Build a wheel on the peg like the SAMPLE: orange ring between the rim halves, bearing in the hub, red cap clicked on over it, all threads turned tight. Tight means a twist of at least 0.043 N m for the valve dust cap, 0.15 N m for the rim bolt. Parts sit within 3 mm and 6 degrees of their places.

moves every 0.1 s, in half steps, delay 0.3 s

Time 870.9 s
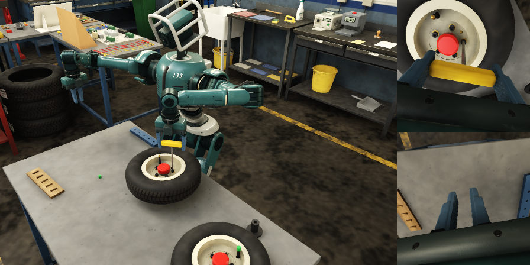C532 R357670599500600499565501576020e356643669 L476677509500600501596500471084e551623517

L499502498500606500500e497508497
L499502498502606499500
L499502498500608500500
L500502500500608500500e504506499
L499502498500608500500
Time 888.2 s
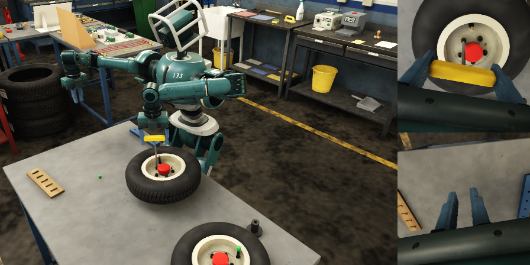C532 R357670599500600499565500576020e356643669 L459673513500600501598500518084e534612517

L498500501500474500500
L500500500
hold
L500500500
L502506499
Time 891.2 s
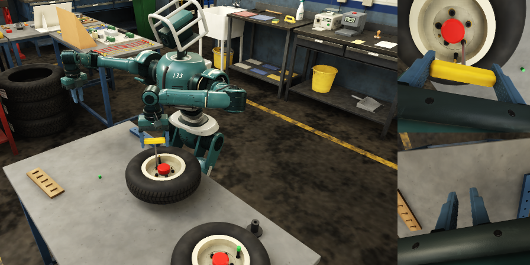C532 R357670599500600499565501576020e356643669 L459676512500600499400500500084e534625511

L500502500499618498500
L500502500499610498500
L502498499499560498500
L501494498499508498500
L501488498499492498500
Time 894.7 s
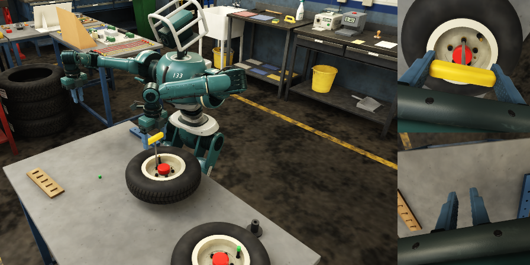C532 R357670599500600499565501576020e356643669 L459673513499600500562500578084e534609518

L500506500
L501512502500502500500
L501514502
L500512500500510500500
L500508500500550500500
L502504499500594500500
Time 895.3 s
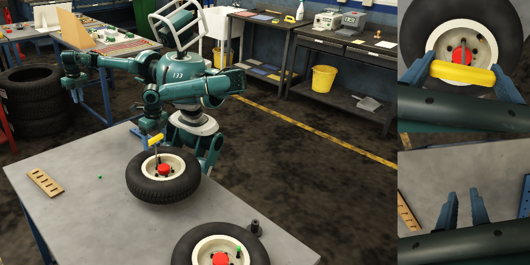C532 R357670599500600499565500576020e356643669 L459675513499600501562500578084e534609518

L502502499500612500500
L502502499500618500500
L502502499500618500500e500514494
L502502499500618500500
L502502499500618500500
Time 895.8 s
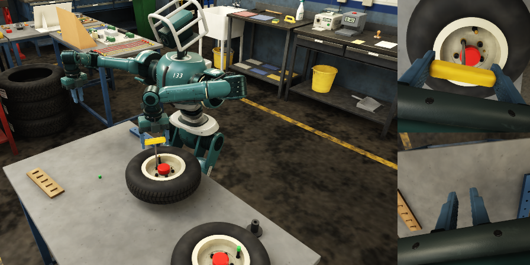C532 R357670599500600499565501576020e356643669 L459676513500600501598500520084e534614516

L502502499500616500500
L501502498502616499500e498514494
L501502498502618499500
L502502499500618500500
L502502499500618500500e499510496
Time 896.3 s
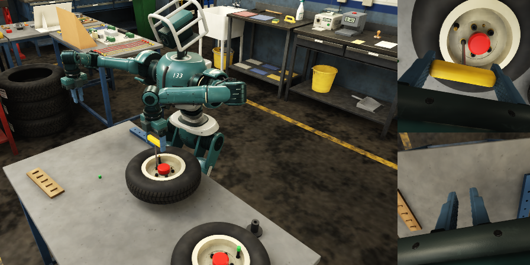C532 R357670599500600499565501576020e356643669 L459677513501600501561500421084e534619513

L499502498499620498500
L499502498499618498500
L499502498499618498500
L499502498502618499500e501510498
L499502498500618500500
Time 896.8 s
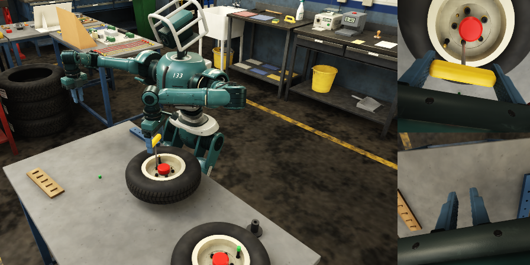C532 R357670599500600499565501576020e356643669 L459677512501600499456500410084e534622512

L500502500499618498500
L500502500499618498500e499510496
L500502500499616498500
L500502500499618498500
L500502500501618498500e501510498
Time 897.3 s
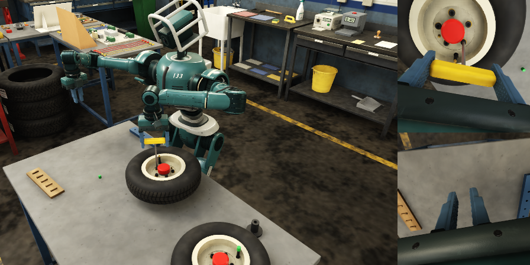C532 R357670599500600499565501576020e356644669 L459677512500600498400500500084e534626511

L500502500501618498500
L500502500499608498500
L500498500
L502494499500508500500
L502488499500492500500
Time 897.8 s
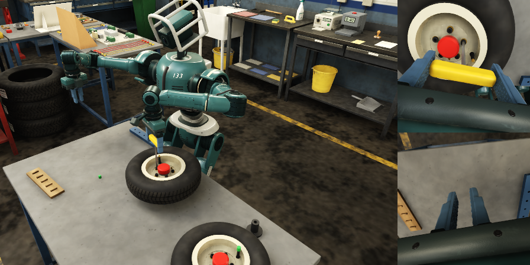C532 R357670599500600499565500576020e356644669 L459677512499600499455500589084e534629510

L500482500499488498500
L500486500499450498500e495482503
L499494498500408500500e499482504
L502496499498388501500
L502498499500384500500
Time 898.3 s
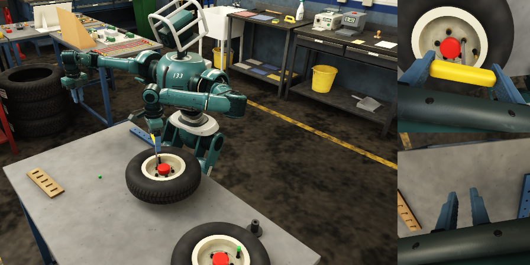C532 R357670599500600499565501576020e356643669 L459674512499600499459500591084e534629510

L500500500500384500500e499486504
L500500500500384500500
L500498500498384501500
L502500499500384500500e501486504
L502500501500384500500
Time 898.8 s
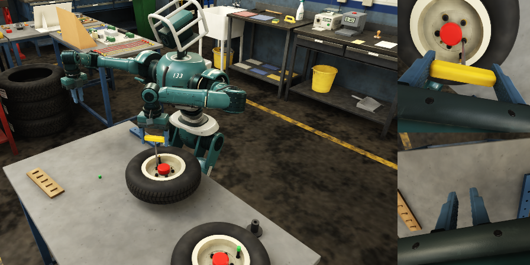C532 R357670599500600499565500576020e356643669 L459674512501600499400501509084e534625511

L501500502500384500500
L501500502498384501500e502486506
L501498502498382501500
L501498502500382500500
L500500500500384500500e502484506
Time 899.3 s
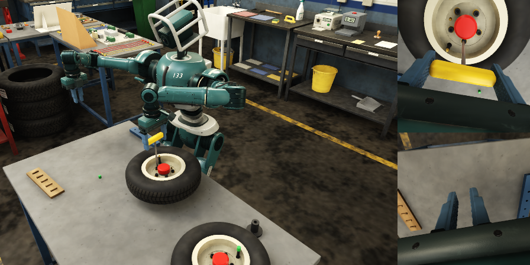C532 R357670599500600499565500576020e356643669 L459674512502600500446501416084e534622512

L500500500500384500500
L499500502498384501500
L499500502498382501500e502484508
L499498502500384500500
L498498501500384500500e501480510
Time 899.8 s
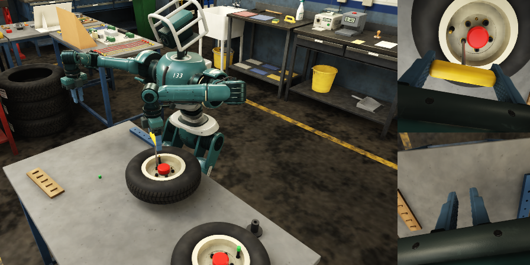C532 R357670599500600499565501576020e356643669 L459674513501600501551500414084e534618514

L500500500500384500500
L498500501500384500500
L498500501500382500500e499478511
L498500499500384500500
L499498498500392500500
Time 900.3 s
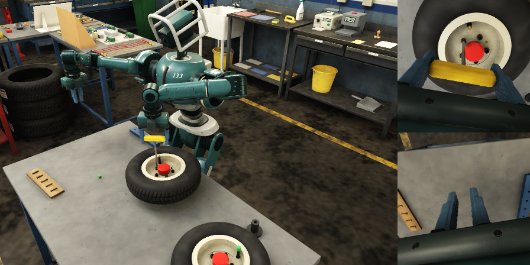C532 R357670599500600499565500576020e356644669 L459674513500600502600500506084e534613516

L500500500500432500500
L500500500
hold
L500498500500500500500
hold
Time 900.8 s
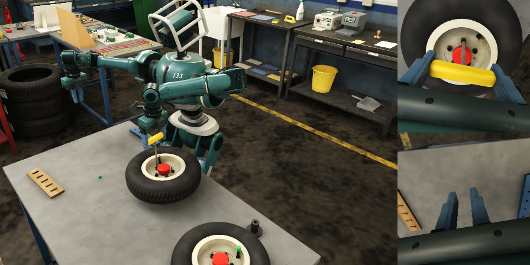C532 R357670599500600499565501576020e356643669 L459674513499600501561500579084e534609518

L500500500
L500506500
L500512500
L501516502500502500500
L501514502500510500500
L502508499500550500500e499506496
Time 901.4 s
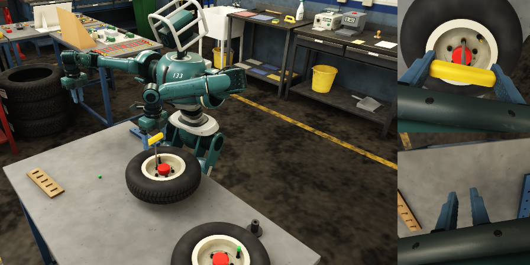C532 R357670599500600499565500576020e356643669 L459675513499600501561500579084e534609518

L502502499502594499500e500512494
L502502499502612499500
L502502501500616500500
L502502501500618500500
L502502499500618500500e500516492
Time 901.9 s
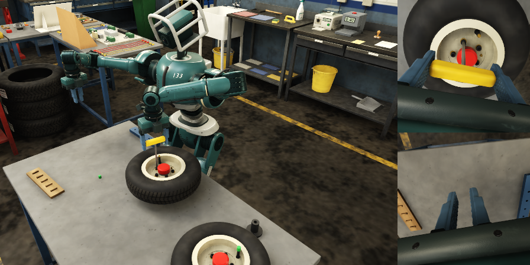C532 R357670599500600499565501576020e356643669 L459677513499600502591500542084e534611517

L502502499500616500500
L502502499500616500500
L502502499502616499500
L501502498502618499500e499510496
L501502498500618500500
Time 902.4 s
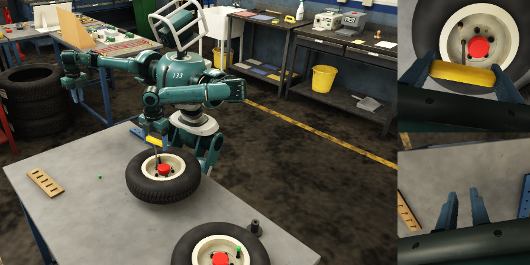C532 R357670599500600499565501576020e356643669 L459677513501600501578500438084e534616514

L500502500500616500500
L499502498500616500500
L499502498502618499500e499512496
L499502498500616500500
L500502500499616498500
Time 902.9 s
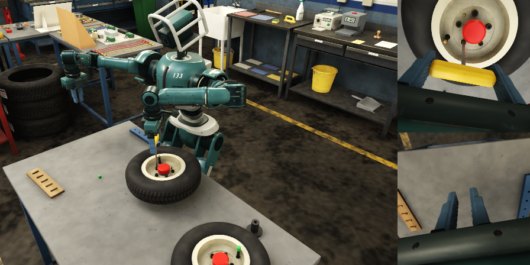C532 R357670599500600499565501576020e356643669 L459677512501600500480500402084e534620513

L500502500499616498500
L500502500500618500500e497510497
L500502500502618499500
L498502501501614498500
L498502501499594498500e498504499
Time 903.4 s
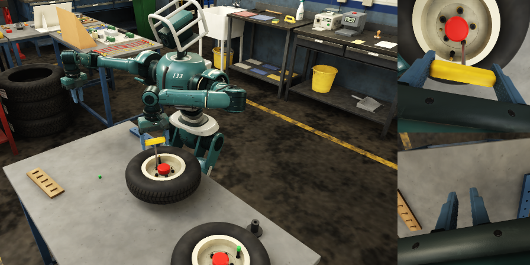C532 R357670599500600499565501576020e356644669 L459677512500600498404500473084e534624511

L500502500500574500500
L500502500500562500500
L500502500501560498500
L500502500499560498500
L501502502500562500500
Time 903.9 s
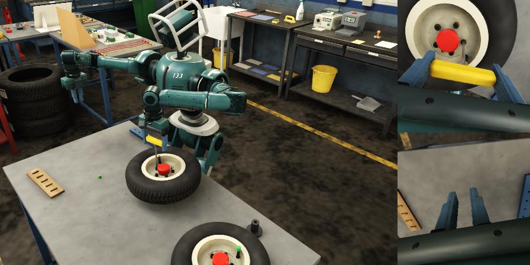C532 R357670599500600499565501576020e356643669 L459677512499600498419500558084e535626511

L500502500500562500500
L500502500499556498500e500498500
L500502500499534498500
hold
L500500500500498500500
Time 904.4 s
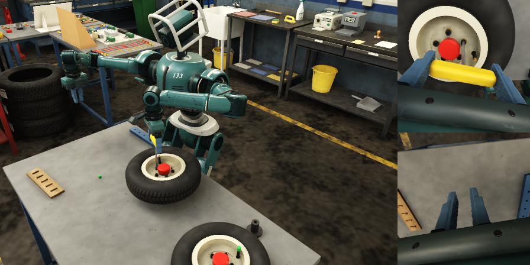C532 R357670599500600499565501576020e356643669 L459677513498600499463500593084e535629510

hold
hold
hold
hold
L500500500500512500500
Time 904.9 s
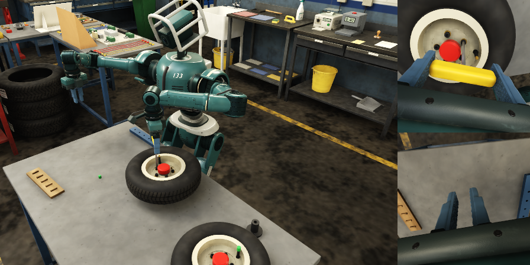C532 R357670599500600499565500576020e356643669 L459677513498600499471500596084e535628510

L500500500500524500500
L500502500500528500500
L500502500500526500500
L500502500500518500500
hold
hold
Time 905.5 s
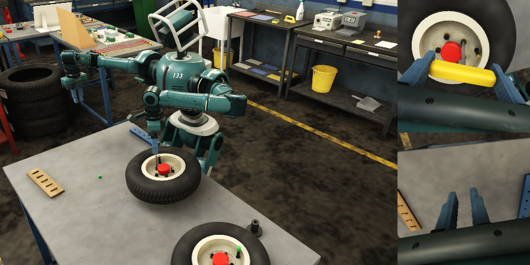C532 R357670599500600499565501576020e356643669 L459677513498600500486500599084e535629510

L500502500500492500500
L500502500500484500500
L500502500500480500500
L500498500500482500500
L500486500502488499500
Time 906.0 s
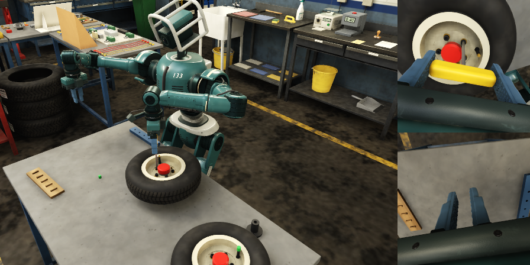C532 R357670599500600499565501576020e356643669 L459677513498600500487500599084e535629510

L500466500
L500438500
L504418499498498501500e496466509
L518414489500490500500e507462513
L535420476500478500500
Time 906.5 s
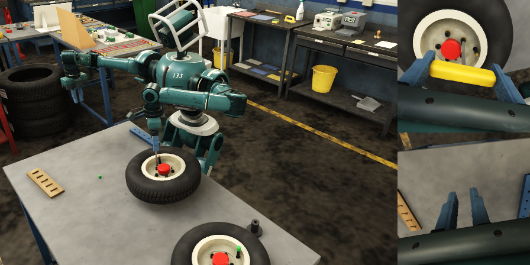C532 R357670599500600499565500576020e356643669 L459672513499600500477499597084e534628510

L561450457499462498500
L586484442499448498500
L600512433502438499500
L608526429500432500500e582534520
L609534428499432498500e574532524
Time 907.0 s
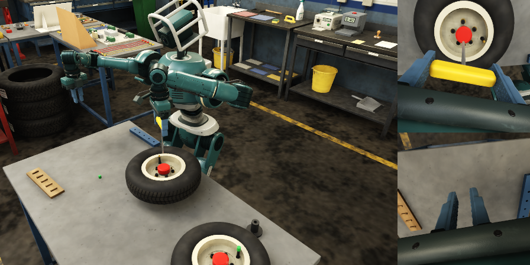C532 R357670599500600499565501576020e356643669 L469654506499600499456500590084e539621513

L609534428499432498500
L609532426499432498500
L609534426499432498500
L609534428499432498500
L609532428499432498500
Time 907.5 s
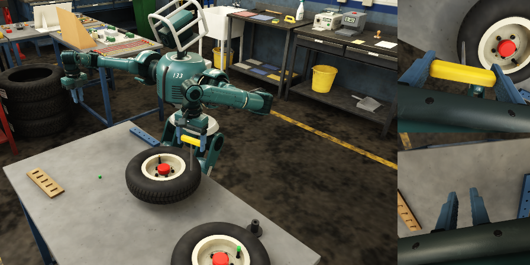C532 R357670599500600499565501576020e356643669 L498661486499600500411500546084e560631519

L607532427498434499500
L607532427498434499500
L607534427498432499500
L603536428498436499500
L587542438498446499500e490496492
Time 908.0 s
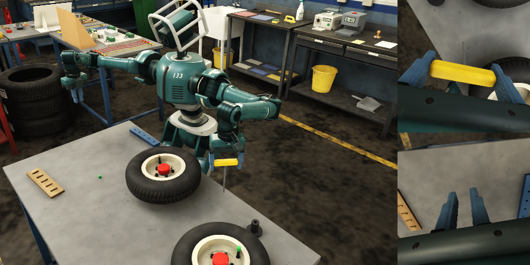C532 R357670599500600499565501576020e356643669 L528670466500600500401500483084e570639524

L566544452498458499500e490498494
L541540469498474499500e493502498
L519536485498486499500
L504520493
hold
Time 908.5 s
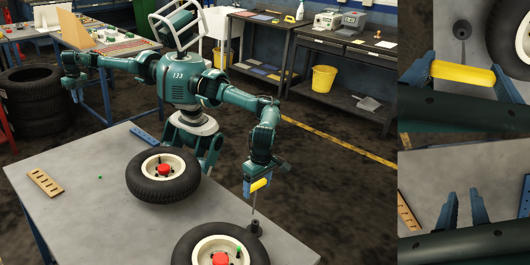C532 R357670599500600499565501576020e356643669 L552681451501600500422501437084e569640523

hold
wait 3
L498500501
hold
hold
hold
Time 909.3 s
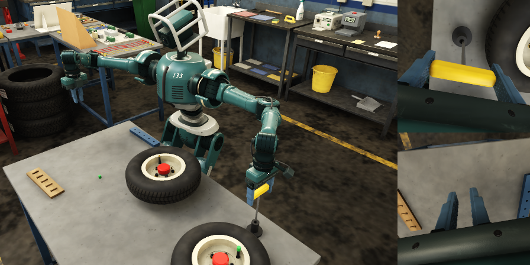C532 R357670599500600499565500576020e356643669 L553685449502600499424500435084e569640523

hold
L502504501
L503506503
L503506505
L503506503
L501508502
L501510502
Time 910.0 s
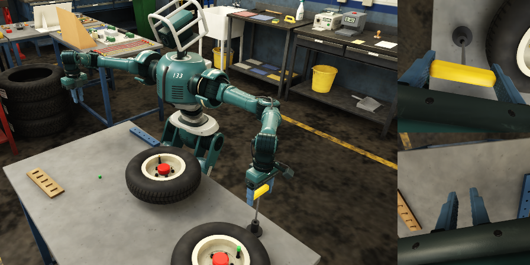C532 R357670599500600499565500576020e356643669 L553686450502600499424500435084e569641523

L500510500
L500510500
L500510500
L500506500
L500502500
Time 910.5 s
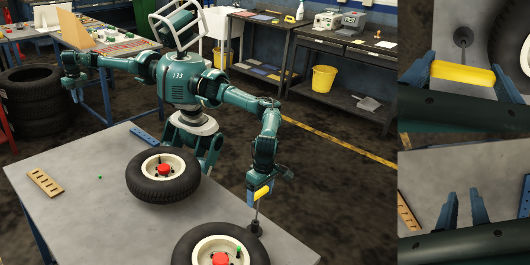C532 R357670599500600499565501576020e356643669 L554688450502600499424500435084e570642524

hold
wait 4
L502500501
hold
L500500500
hold
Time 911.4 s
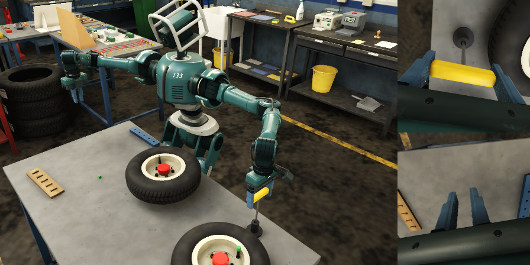C532 R357670599500600499565500576020e356643669 L554690450502600499424500435084e570642524

L500504500
L501520502500498500500
L499538502
L498540501
L498534501502500499515
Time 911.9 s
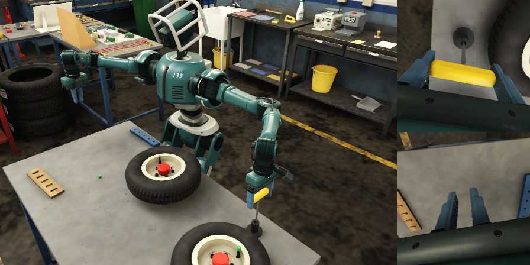C532 R357670599500600499565500576020e356643669 L554691450501600499424500435084e570642524

L500518500
hold
hold
L498496501
L498480501
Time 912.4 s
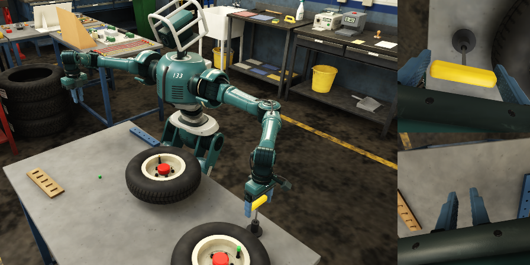C532 R357670599500600499565500576020e356643669 L554699451501600499425501434099e571644524

L500460500
L500448500
L497448503
L480462509
L457478519500498500460
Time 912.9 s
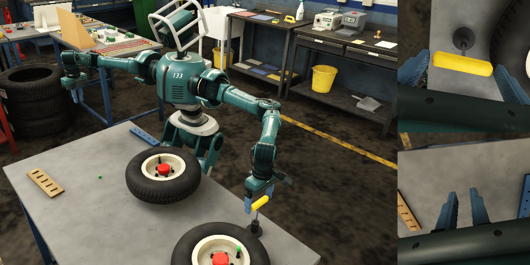C532 R357670599500600499565501576020e356643669 L554693451501600499425501434099e570643524

L426490534500498500460
L400496546500496500460
L386500554500496500460
L380502556501496502460e485488489
L376504557502496501460
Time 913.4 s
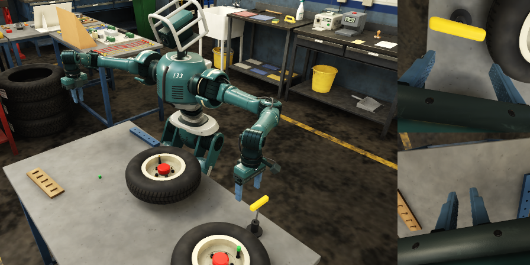C532 R357670599500600499565500576020e356643669 L541685456501600499426500433080e571642525

L378502556502496501467
L378504556501496502500
L378504556
L376502557501496502500e438474469
L378502556
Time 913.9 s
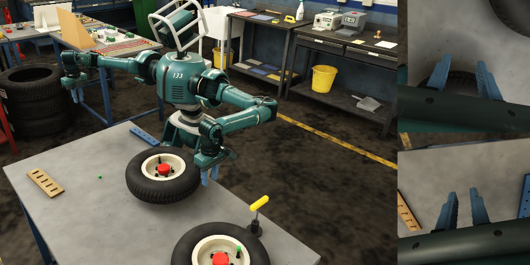C532 R357670599500600499565500576020e356643669 L509686472501600499428501430035e566639521

L380502556500496500500
L378504556501496502500
L380502554501496502500
L380502554501496502500e398480483
L378502556501496502500e394480490
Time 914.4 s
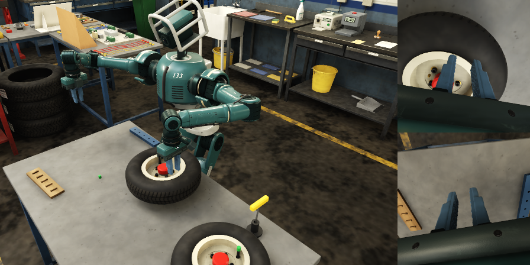C532 R357670599500600499565501576020e356643669 L476687487501600499431500428024e549634513

L378502556501496502500e390486498
L380502556
L380502556500496500500
L380502556
L380504556501496502500
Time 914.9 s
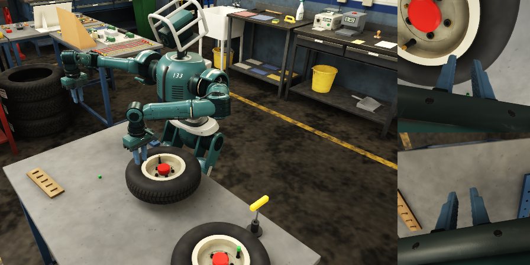C532 R357670599500600499565501576020e356643669 L442688503501600500434500425024e520629509

L380504554
L384510553501496502500
L397530547
L415556539499498502500
L446576522
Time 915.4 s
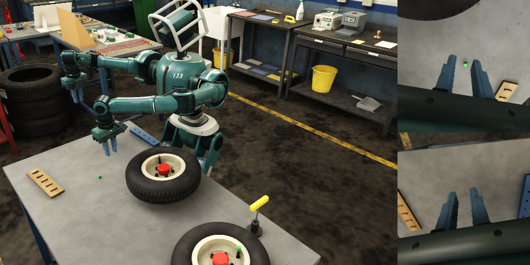C532 R357670599500600499565501576020e356643669 L410689518501600501436501423024e488630517

L471588509
L489590499
L498586499
L499568498
L500546500
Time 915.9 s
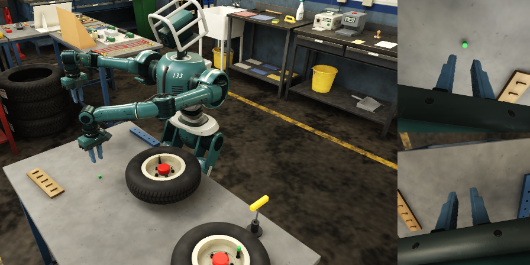C532 R357670599500600499565501576020e356643669 L393707526500600501438501422024e468641529

L501522498
hold
L500500500
hold
L500502500
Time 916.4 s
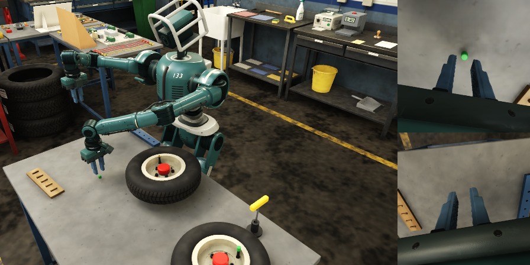C532 R357670599500600499565501576020e356643669 L393720526500600500438500422024e467650530

L498516501
L496532501499500498500
L496534501
L498526501
L501514498
L500504500498500501476
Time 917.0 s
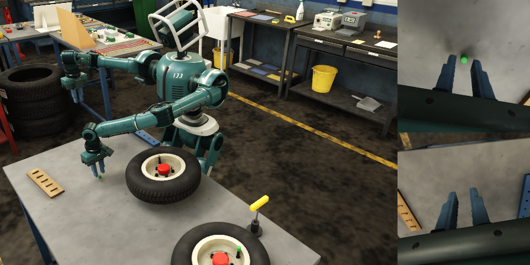C532 R357670599500600499565500576020e356643669 L392724526501600500438501422024e466652531

hold
hold
L500500500
L500498500
L500480500
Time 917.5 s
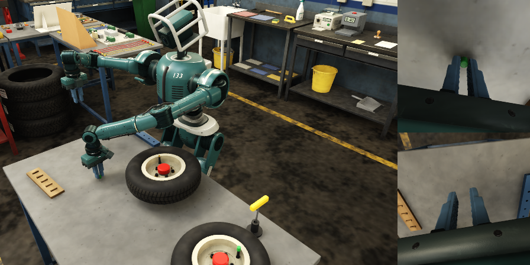C532 R357670599500600499565501576020e356643669 L392727526501600499438500422012e465654532

L502456499500498500500e508466492
L508426498500490500500
L518404499502476499500
L541402500502450499500
L562414498500426500500
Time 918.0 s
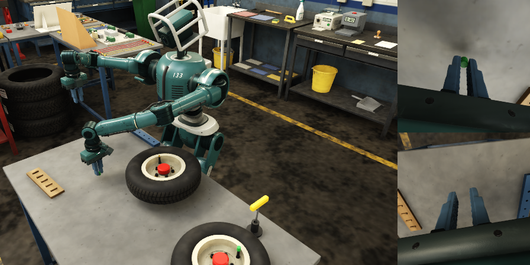C532 R357670599500600499565500576020e356643669 L393720526500600499439500421011e466650531

L575436495500412500500
L580454496502404499500e575446464
L581466495502402499500e575452470
L582470497499402498500
L580472498499402498500
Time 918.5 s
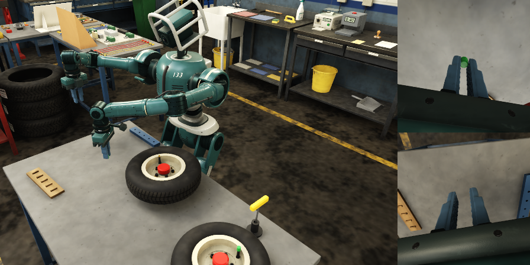C532 R357670599500600499565500576020e356643670 L407698525500600499495499400011e479634521

L581472495500400500500
L580472496502402499500
L581472495502402499500
L580472496500402500500
L580474496499402498500e578468505
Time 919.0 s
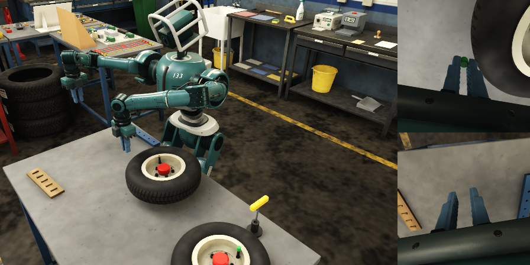C532 R357670599500600499565500576020e356643669 L429689524500600499577500436011e500622514

L580480496501402498500e576474507
L580488496502404499500e577484509
L569510496500418500500
L553530497499436498500
L530538496499460498500
